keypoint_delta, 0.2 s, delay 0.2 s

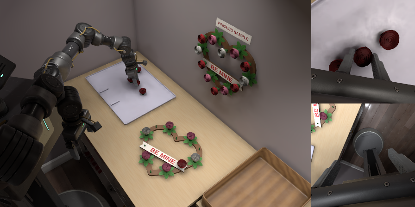R -271 772 548, 0 100 0, -22 0 -98, 110. L -143 1137 1273, 17 98 -2, -11 0 -99, 38. Base. Camera 1190, -1 72 69, 100 2 0

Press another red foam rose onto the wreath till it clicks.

R499500499500499500500500500 L553450451498501503503501493
